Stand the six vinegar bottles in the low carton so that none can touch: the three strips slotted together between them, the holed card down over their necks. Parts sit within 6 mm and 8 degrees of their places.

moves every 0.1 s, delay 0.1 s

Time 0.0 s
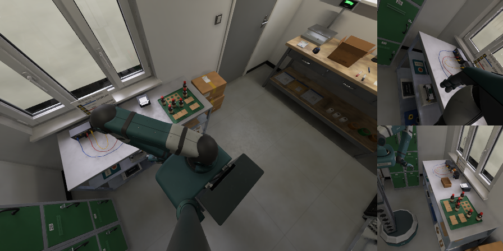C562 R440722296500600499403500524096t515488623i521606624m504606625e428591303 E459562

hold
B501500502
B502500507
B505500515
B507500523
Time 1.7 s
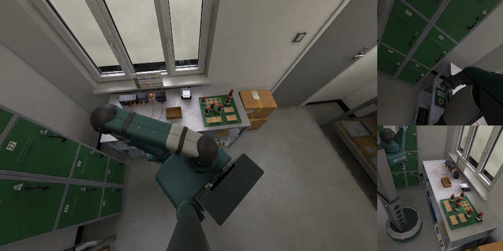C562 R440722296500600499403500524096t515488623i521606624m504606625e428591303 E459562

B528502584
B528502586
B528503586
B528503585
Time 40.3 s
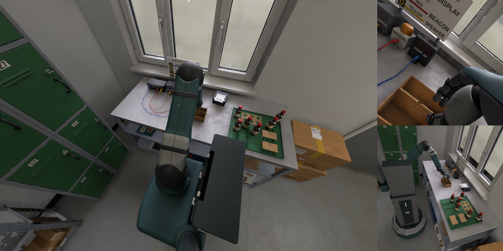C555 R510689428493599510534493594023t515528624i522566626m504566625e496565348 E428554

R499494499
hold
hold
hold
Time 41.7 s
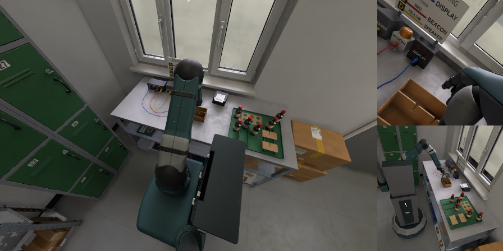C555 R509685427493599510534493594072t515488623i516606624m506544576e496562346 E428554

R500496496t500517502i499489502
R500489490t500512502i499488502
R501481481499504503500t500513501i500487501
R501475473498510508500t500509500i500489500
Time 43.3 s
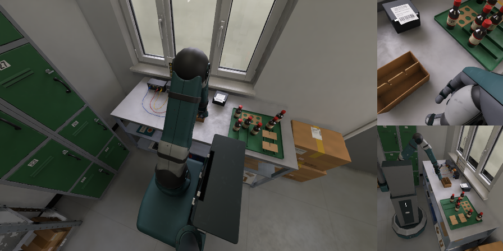C555 R510677395448579532583556498012t515528624i515565625m506543574e497547329 E428554

R501503477489536510500t500499500i500501500m500500501
R503504478489536508500t500499500m500500501
R510508480489536506500
R518514483489537505500
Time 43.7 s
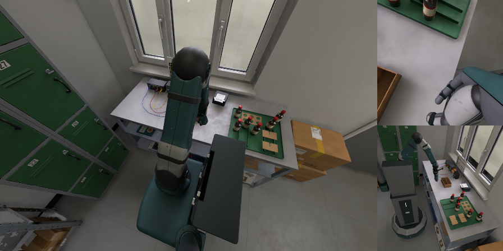C555 R511679386458578546560562450010t515529624i515565625m506543574e497546328 E428554

R526519487490535503500
R533522491492532502500
R531521494494527501500
R523516496496519500500
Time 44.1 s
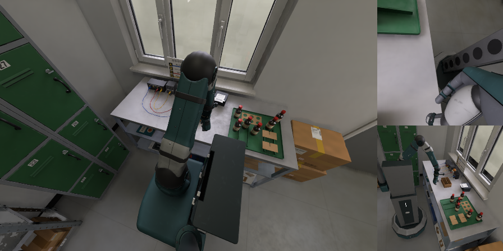C555 R522686380479583551523555420011t515528624i515565625m506543574e504552332 E428554

R513509499498511500500
R505503500
hold
R499500500500500500500
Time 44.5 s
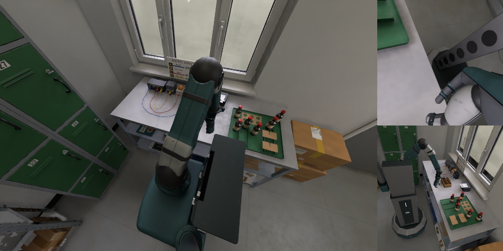C555 R529691379488585551506552415011t515528624i515565625m506543574e508556335 E428554

hold
B498500500
B492500500
B483500500
B473500500
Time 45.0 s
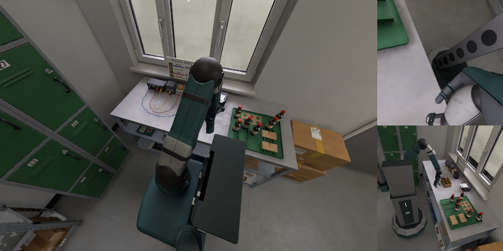C555 R530691379489585551506552415011t515528624i515565625m506543574e509556335 E428554

B464500499
B456500499
B450500499
B444500500
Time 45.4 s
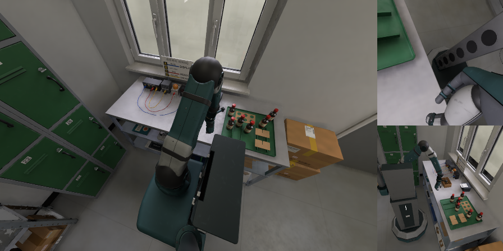C555 R529691379489585551506552415011t515528624i515565625m506543574e509556335 E428554

B438500499
B433500499
B430500499
B429500499
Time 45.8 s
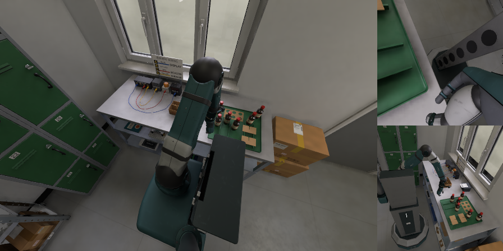C555 R529691379488585551506552415011t515528624i515565625m506543574e512556334 E428554

B429500499
B430500499
B431500499
B435500499
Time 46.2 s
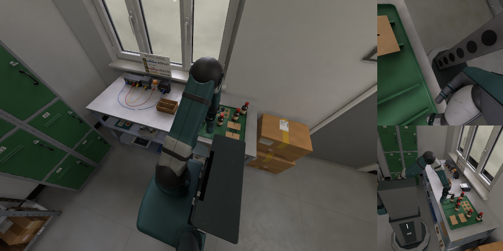C555 R529691379488585551506552415011t515528624i515565625m506543574e509556335 E428554

B440500499
B446500499
B452500500
B460500500
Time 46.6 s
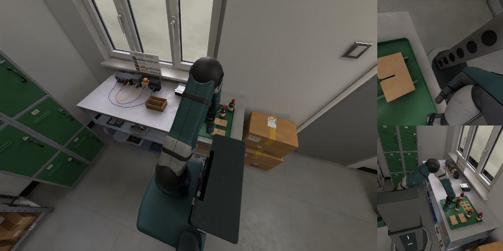C555 R529691379488585551506552415011t515528624i515565625m506543574e510556334 E428554

B468500500
B477500499
B486500500
hold
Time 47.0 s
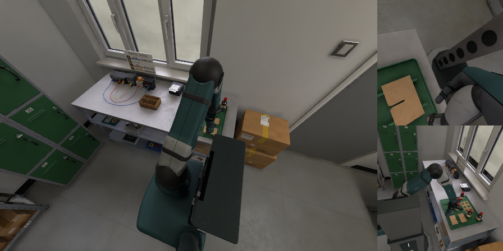C555 R529691379488585551506552415011t515528624i515565625m506543574e508556335 E428554

hold
hold
hold
hold
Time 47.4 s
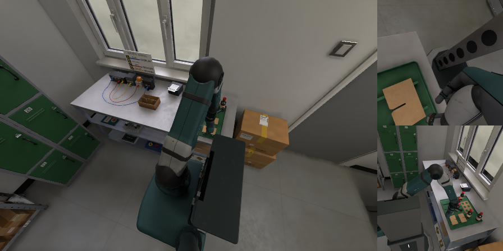C555 R529691379488585551506552415011t515528624i515565625m506543574e509556335 E428554

R500509503499500501500
R500518506497500501500
R501526508496501502500
R501529509496501502500
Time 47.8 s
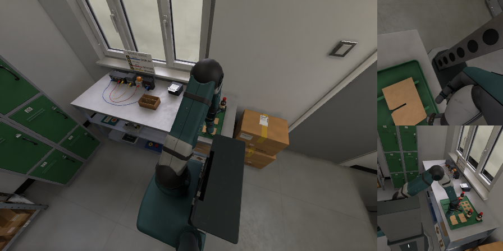C555 R529695380488586549506550414011t515528624i515565625m506543574e510559338 E428554

R501526508496501502500
R501521506
R501517503499500501500
R500513501
